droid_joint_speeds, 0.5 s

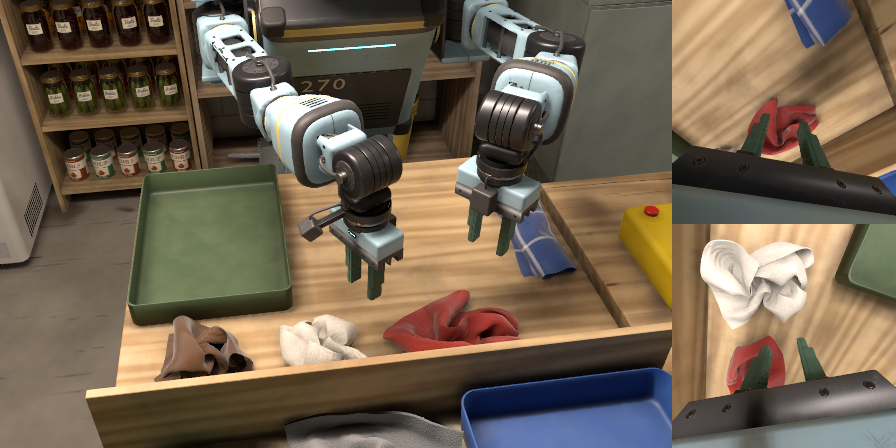R joints 124 -8 -85 21 87 -96 -91, 677 -62 106, -1 0 -100, -87 -49 1, 37. L joints 126 14 -84 53 91 -100 -11, 650 134 142, -1 0 -100, 77 64 -1, 40. Torso joints 368. Base. Camera 1441 -201 832, -78 10 -62, 14 99 -1

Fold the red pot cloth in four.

[0.02, -0.21, -0.40, -0.41, 0.38, 0.07, -0.28, 0.67, 0.00, 0.00, 0.00, 0.00, 0.00, 0.00, 0.00, 0.64, 0.000, 0.000, 0.000, 0.000]
